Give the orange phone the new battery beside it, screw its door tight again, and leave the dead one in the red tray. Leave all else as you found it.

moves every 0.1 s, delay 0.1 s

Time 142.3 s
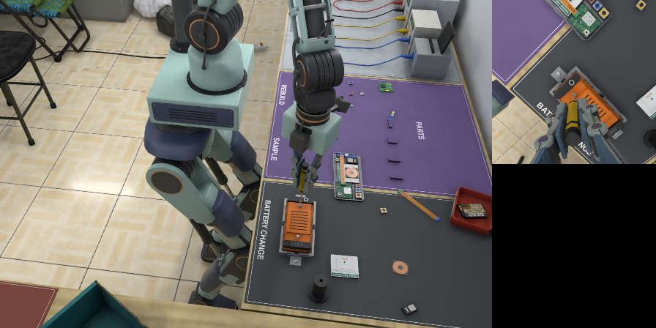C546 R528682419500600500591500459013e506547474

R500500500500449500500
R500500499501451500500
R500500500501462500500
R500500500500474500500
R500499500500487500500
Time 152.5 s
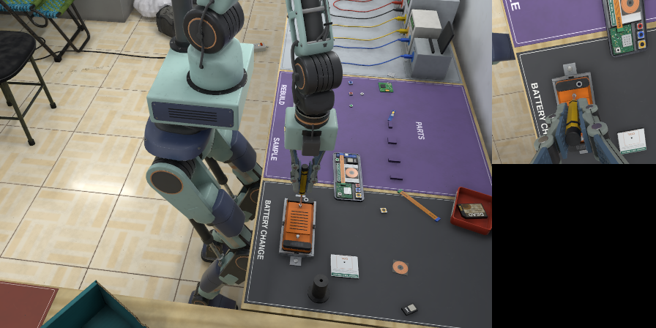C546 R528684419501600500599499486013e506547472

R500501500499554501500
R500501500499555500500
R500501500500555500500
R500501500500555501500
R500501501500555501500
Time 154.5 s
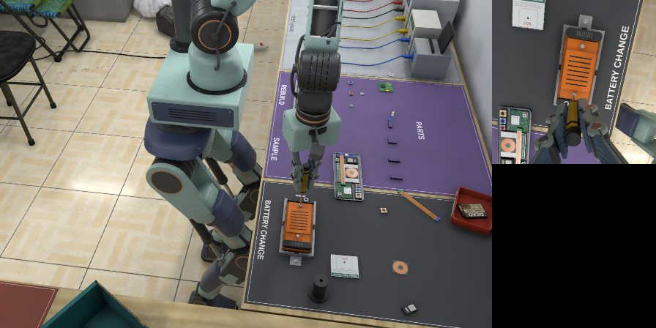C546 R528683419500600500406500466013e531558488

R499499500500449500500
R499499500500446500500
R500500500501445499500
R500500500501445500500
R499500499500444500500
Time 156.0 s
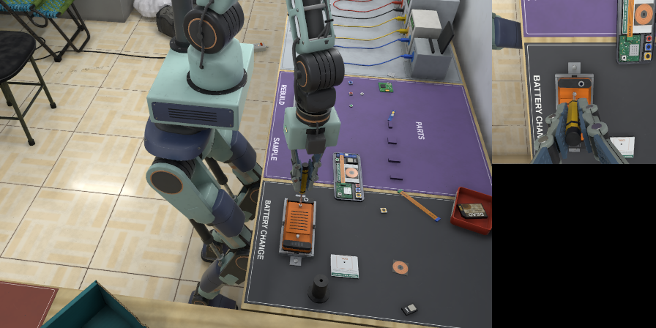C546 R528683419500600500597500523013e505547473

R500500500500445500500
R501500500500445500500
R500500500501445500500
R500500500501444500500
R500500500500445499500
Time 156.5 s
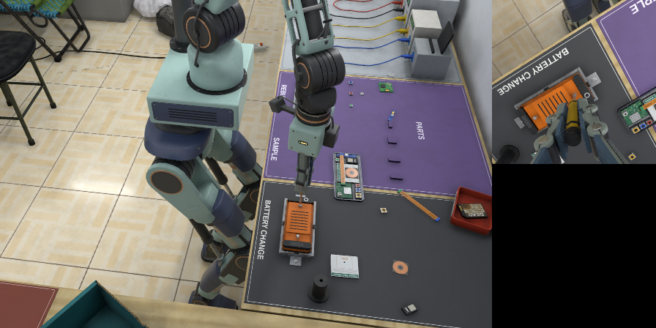C546 R528683419500600500520500598013e500546469

R500500500500444499500
R500500500500445500500
R501499500500445500500
R501499500500445500500
R500500501501444500500
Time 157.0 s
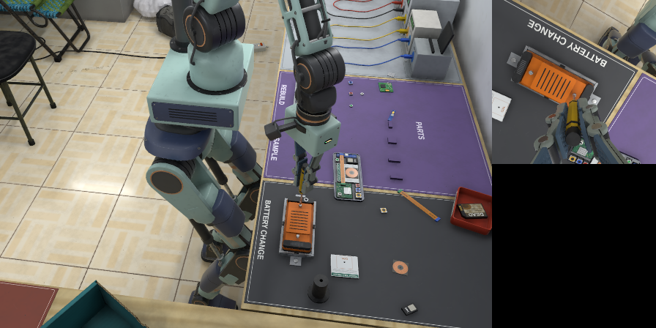C546 R528682419500600500426500567013e497546467

R500500501501445500500
R500500500500445499500
R500500500500447499500
R499500500500458500500
R500500500500471500500
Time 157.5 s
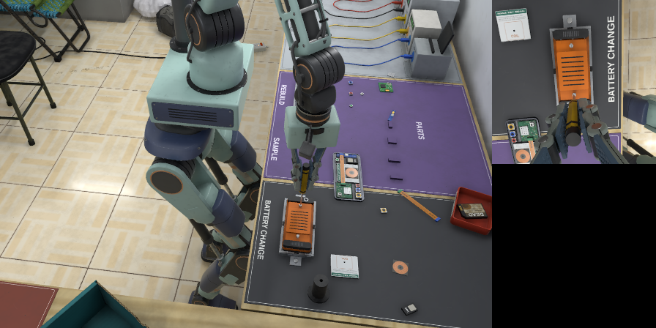C546 R528682419500600500401500484013e494546465

R500500500500485500500
hold
hold
R501501501
R501503501
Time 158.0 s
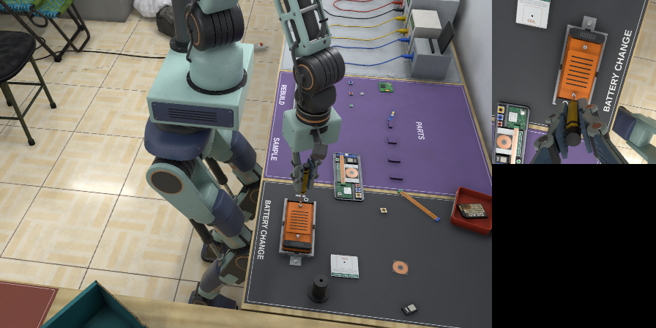C546 R528683419500600500406500466013e493546465

R500504501
R500503500
R500502500
hold
hold
R500501500500509500500
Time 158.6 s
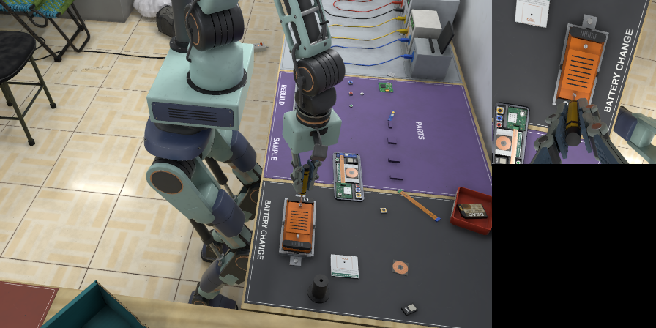C546 R528684419500600500406500466013e494546464

R500501500500521500500
R500501500500535500500
R500501500500548500500
R500501500500554500500
R500501500500555500500
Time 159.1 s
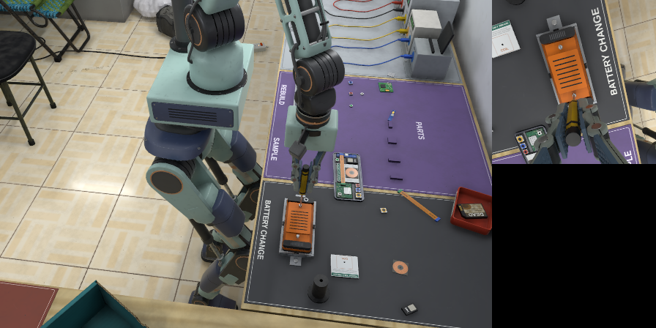C546 R528684419500600500403500523013e496546465

R500501500500556500500
R500501500500555501500
R500501499500554501500
R500501499500555500500e511501505
R499501500500554500500
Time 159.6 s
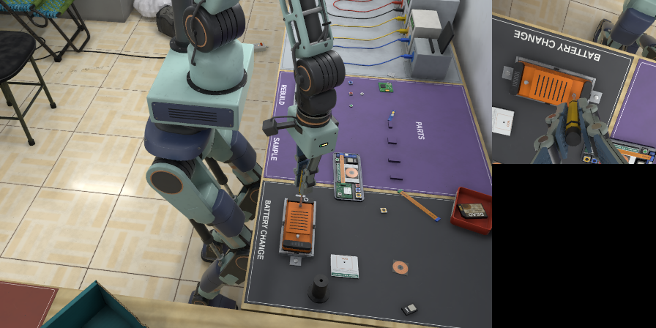C546 R528684419500600500479500598013e500546468

R500501500499554501500
R499501500500555501500
R499501500500554500500
R499501500500554500500
R500501500500555501500
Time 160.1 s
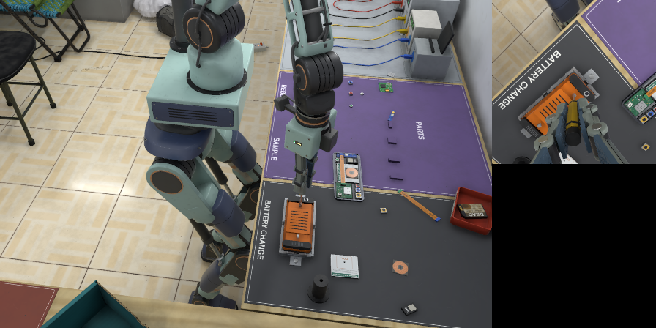C546 R528684419500600500565500576013e504547470

R500501500500554501500
R500501500499554500500
R499501500499555500500
R500501500500555500500
R500501500500555501500
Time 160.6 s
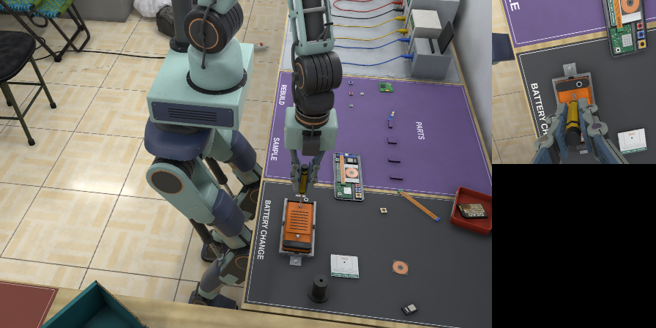C546 R528684419501600500597500475013e509548474

R500501500500554501500
R500501500499554501500
R500501500499554500500
R500501500500555500500e519508511
R500501500500555501500
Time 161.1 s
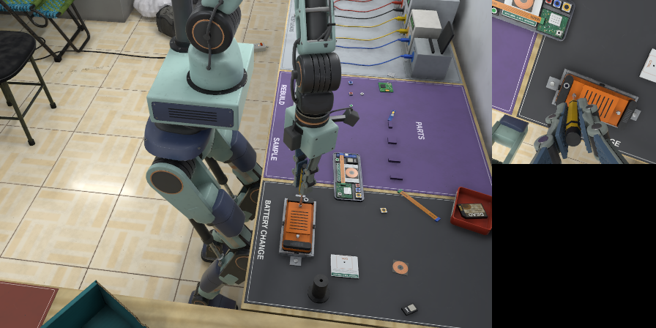C546 R528684419501600500540500408013e515549477

R500501500500555501500
R500501501499554501500
R500501500500554501500
R500500500500554501500
R500500500500553501500
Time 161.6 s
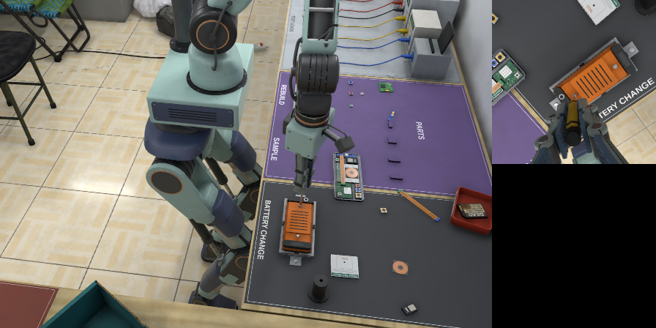C546 R528684419501600501442501419013e526555484

R500500500499551501500
R500500500500541500500
R501500500500528500500
R500500500500514500500
hold
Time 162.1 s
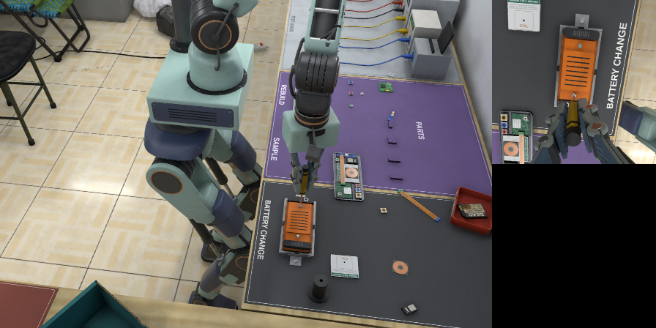C546 R528684419500600500402500479013e536562489

R500500500500500500500
hold
hold
R500498500500496500500
R500496500500489500500
R500497500500473500500
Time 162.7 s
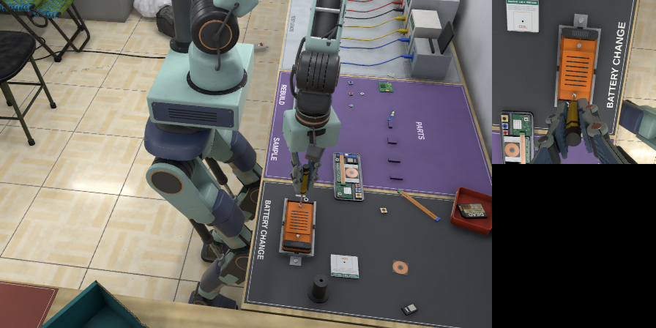C546 R528683419500600500403500476013e536562489

R500499500500457500500
R499499500500449500500
R499499500500446500500
R500500500500445500500
R500500500501445500500
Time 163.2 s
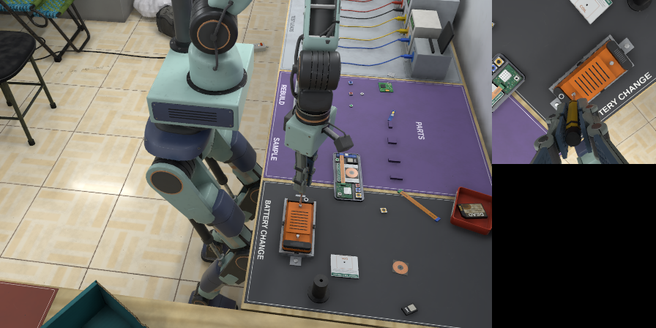C546 R528683419500600500464500407013e524553484

R500500500501445500500
R500500500500444499500
R500500500500445499500
R500499500501445500500
R500499500501445500500
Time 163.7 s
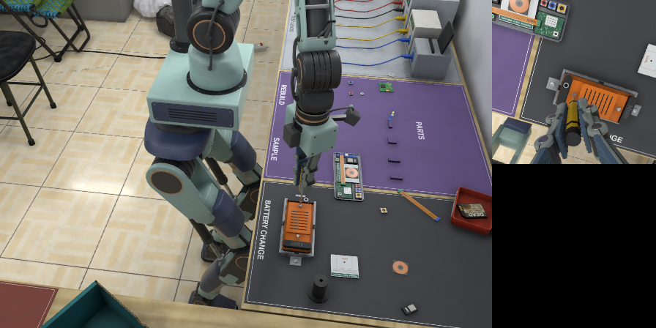C546 R528683419500600500562500421013e514549478

R500500499500445499500
R499500499500445499500
R500500500500445500500
R500500500500445500500
R500500500500445500500
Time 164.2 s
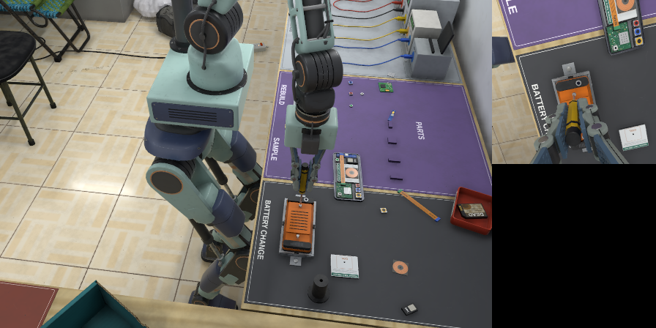C546 R528683419500600500600500502013e508547474

R500500500501445500500
R501500500501444500500
R501500500500444500500
R500500500500444500500
R500500500500445500500
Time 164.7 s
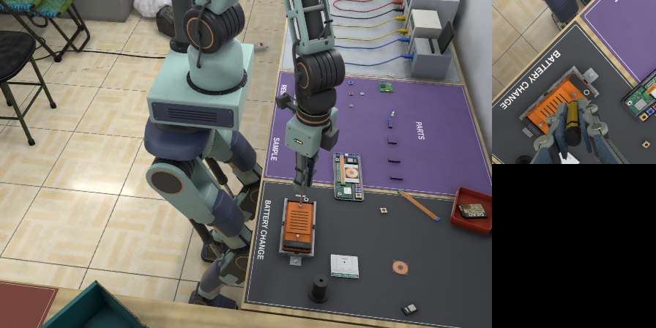C546 R528683419500600500539500592013e502546470

R500500500500446499500
R500500501501445499500
R500499500501444500500
R501499500500445500500
R500500500500444500500
